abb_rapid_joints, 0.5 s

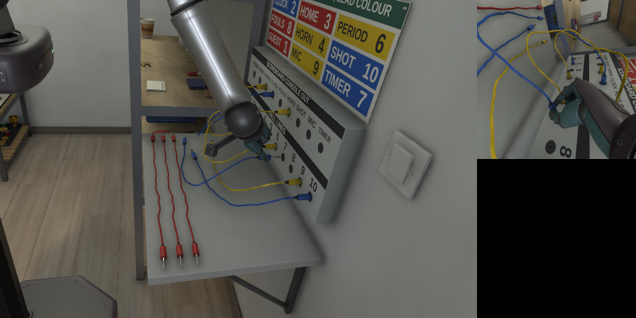R joints 18 73 -4 73 -96 -53 -11, 679 -62 152, 64 3 -76, -3 100 2, 2, tips 16 36 124, 16 60 125, 7 45 63, -10 43 56, -22 42 51. Torso joints 941. Base. Camera 350 -807 607, 28 81 -51, 96 -25 13
MoveAbsJ [17.6,73.0,-3.9,73.0,-95.9,-52.7,-10.6], vmax, fine, tool0;
g_MoveTo 1.6;
Set_thumb [16.0,36.2,124.3];
Set_index [16.0,60.4,125.5];
Set_middle [6.6,45.3,62.6];
Set_ring [-10.2,43.3,55.5];
Set_little [-22.1,41.8,50.7];
Set_torso [941.1];
Set_base [0.0,0.0,0.0];

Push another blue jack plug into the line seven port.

MoveAbsJ [17.5,73.9,-4.8,70.7,-98.3,-54.9,-9.1], vmax, fine, tool0;
g_MoveTo 0.0;
Set_thumb [16.6,51.4,119.2];
Set_index [18.1,45.0,120.2];
Set_middle [6.6,45.3,62.8];
Set_ring [-10.7,42.8,55.4];
Set_little [-21.5,41.3,51.3];
Set_base [0.1,0.0,0.0];
